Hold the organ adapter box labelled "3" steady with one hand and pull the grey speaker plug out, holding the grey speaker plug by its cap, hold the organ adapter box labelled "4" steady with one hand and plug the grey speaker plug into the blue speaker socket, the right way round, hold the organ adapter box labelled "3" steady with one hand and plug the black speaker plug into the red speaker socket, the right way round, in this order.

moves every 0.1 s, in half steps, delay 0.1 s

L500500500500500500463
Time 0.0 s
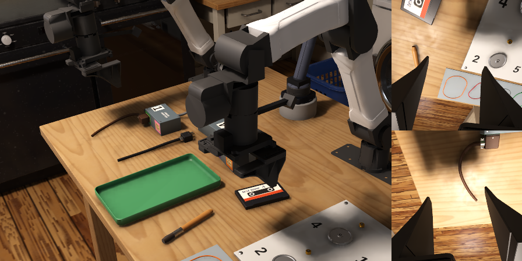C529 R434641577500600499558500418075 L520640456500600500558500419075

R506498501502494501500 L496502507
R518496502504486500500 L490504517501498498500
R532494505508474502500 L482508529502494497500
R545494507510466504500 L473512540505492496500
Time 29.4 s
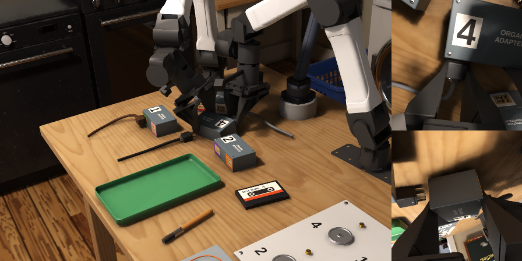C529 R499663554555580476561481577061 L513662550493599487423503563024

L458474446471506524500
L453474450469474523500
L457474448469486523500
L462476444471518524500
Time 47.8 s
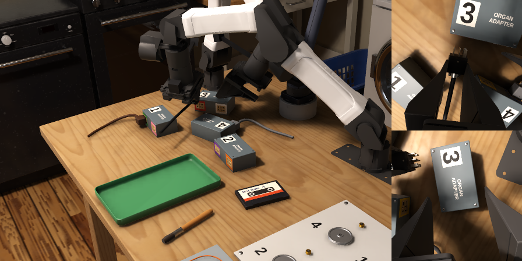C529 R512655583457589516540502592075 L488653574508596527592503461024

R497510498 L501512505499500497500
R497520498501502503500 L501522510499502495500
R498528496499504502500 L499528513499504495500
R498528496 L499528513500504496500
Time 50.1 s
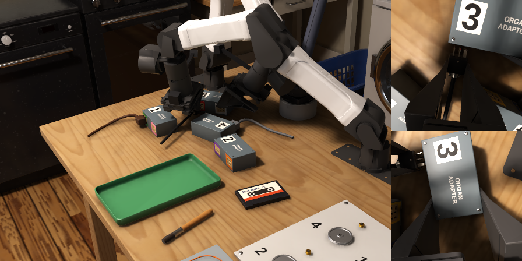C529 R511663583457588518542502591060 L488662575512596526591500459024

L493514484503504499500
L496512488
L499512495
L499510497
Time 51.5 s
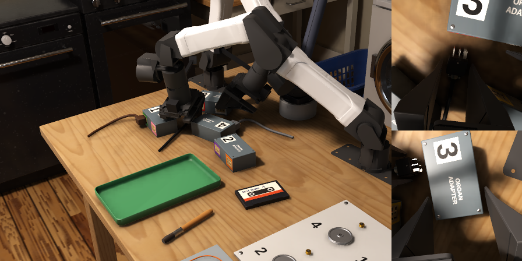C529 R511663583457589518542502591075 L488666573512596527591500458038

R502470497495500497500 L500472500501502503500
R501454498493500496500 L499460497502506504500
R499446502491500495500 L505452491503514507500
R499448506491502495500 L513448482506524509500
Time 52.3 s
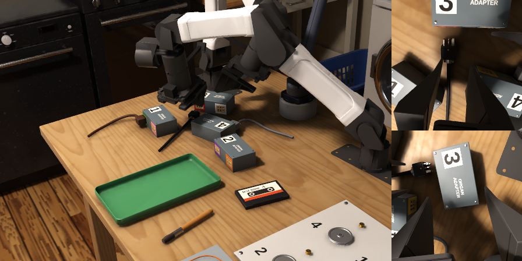C529 R511650584464593509544508589075 L491652567512595528578508438038

R498484518489506487500 L550480453504544505500
R497484517491506485500 L553488452502546504500
R495482516489506484500 L553496452501546503500
R493480512489504484500 L551502454499546502500
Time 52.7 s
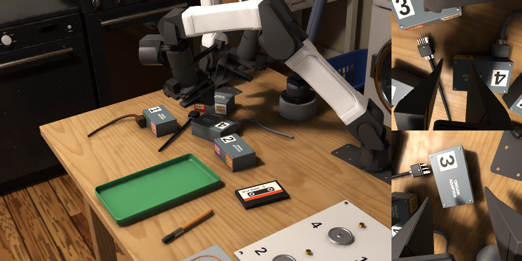C529 R511647586472596504547510588075 L499649560517595526560511421038

R491476511488504485500 L551506459499546502500
R489474507488504485500 L550508460499546502500
R485472505489504484500 L548508459498544503500
R485468502489504484500 L547508461496544502500
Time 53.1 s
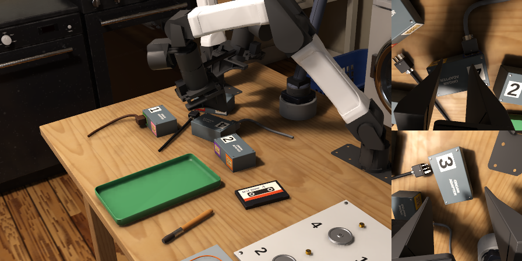C529 R509643588481598497551513585075 L509651552523595520534511407038

R486466501487504483500 L547508465497546501500
R487464499486506484500 L548508468497546501500
R486466496486506484500 L548508468497546501500
R486464496486504484500 L546510467496546502500
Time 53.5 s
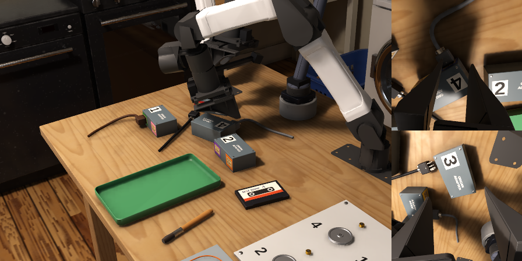C529 R506636587492599488556515581075 L519652544527596510503509400038

R484464495486504484500 L543510468497546501500
R484464495486504484500 L539510470497546501500
R484466492486504484500 L538510472497546501500
R484468492486504484500 L537512474497548501500
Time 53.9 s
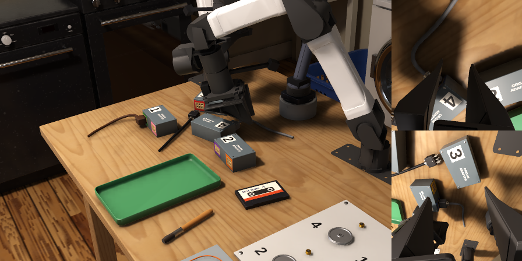C529 R503630586501598478560517578075 L527654539529596499474507404038

R483472490488504485500 L534510479497546501500
R485474486488504485500 L534510483497546501500
R484478483491504485500 L531508488497546501500
R484482481491502485500 L527506491497546501500
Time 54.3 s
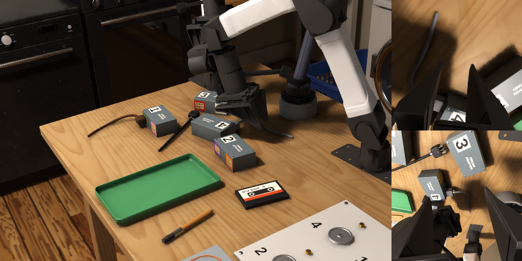C529 R500625584509595470564517575075 L534656535527596489447506415038

R483486478489502487500 L522504495497546501500
R483488473489502487500 L520502498496546502500
R485492470491502485500 L515502502496546502500
R485496467492502486500 L513500506497546501500
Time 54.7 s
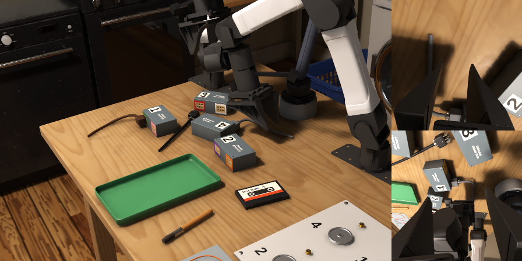C529 R497623580516592465567516572075 L538657534523595481427504431038

R486500466492500486500 L508500510497548501500
R485506463492500486500 L502500513499548502500
R488512462492500486500 L493500515498546503500
R489518460492500486500 L487500518499546502500
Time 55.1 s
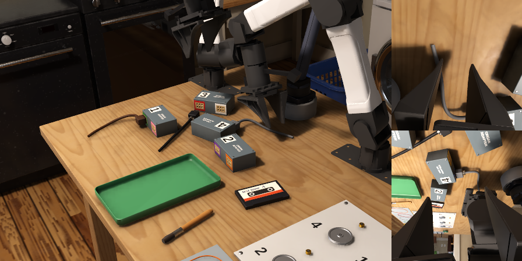C529 R494623574524589461569513571075 L539657536516595474411503455038

R492526460494498487500 L480500518499546502500
R495534462496498488500 L473498521499546502500
R500542462496496488500 L468496522499546502500
R501548463496496488500 L465496523499546502500
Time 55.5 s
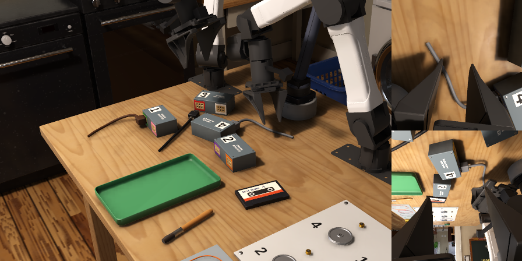C529 R493628567532585458570509571075 L536657540506595469401502487038

R504550463496496488500 L460496523500548500500
R507552465496496491500 L458494523502548501500
R510554469496496491500 L455492524501546503500
R509554473498496492500 L456494527499546502500
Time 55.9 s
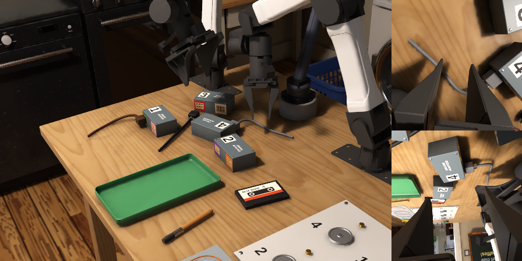C529 R493637561538582457569506572075 L530656543498595469401502513038

R510554476498498492500 L456494527499546502500
R511552478498498492500 L454494528500548500500
R511548481498498492500 L458494526500546500500
R512540484498498492500 L462494524499544502500
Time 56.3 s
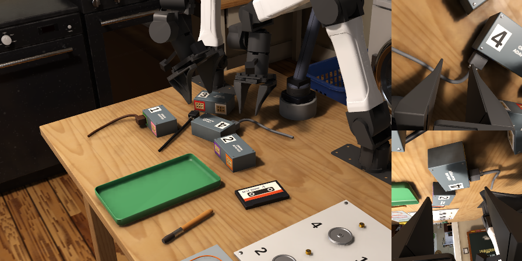C529 R495648556543579456568504574075 L521654549488595472410501544038

R510532487499498495500 L470496519497538501500
R509526489 L476494516499530502500
R507518493499498497500 L484496511500522500500
hold
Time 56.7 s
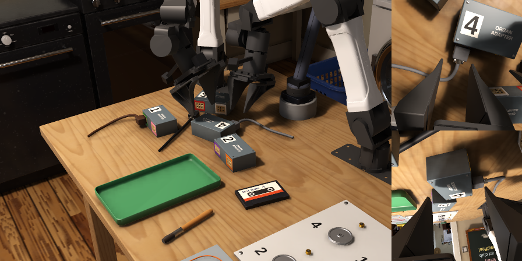C529 R496653553545577456567503574075 L516654552482595475422502563038

L496498502
hold
hold
R500510496498500499500 L491512495499502502500
R500518493496502500500 L487526487500502504500
